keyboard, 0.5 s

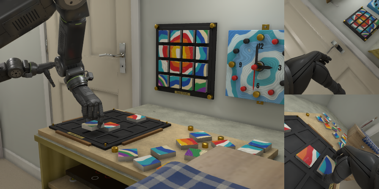R -153 281 901, 1 100 0, 73 0 -68, 30, tips 13 9 105, 13 67 105, 5 37 53, -8 34 48, -18 34 44. L -385 214 1408, 59 71 38, -60 71 -38, 81, tips 13 10 103, 18 -89 104, 3 -90 105, -11 -90 102, -24 -88 86. Base. Camera 344, 0 21 98, 100 1 0

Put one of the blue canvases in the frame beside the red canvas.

R> d1 f14 e1 x15
